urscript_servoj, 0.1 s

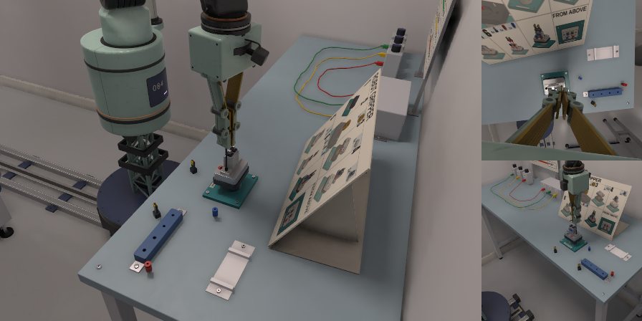R joints 36 35 105 0 40 159, 634 -436 176, 0 0 -100, -26 -97 0, 3. Torso joints 159. Camera 929 -1037 629, -31 73 -61, 91 41 2
servoj([0.6252, 0.6085, 1.8319, 0.0007, 0.7053, 2.7743])
rq_move(251)
set_torso([0.159])

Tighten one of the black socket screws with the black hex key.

servoj([0.6254, 0.6084, 1.8318, -0.0001, 0.7056, 2.9281])
rq_move(255)
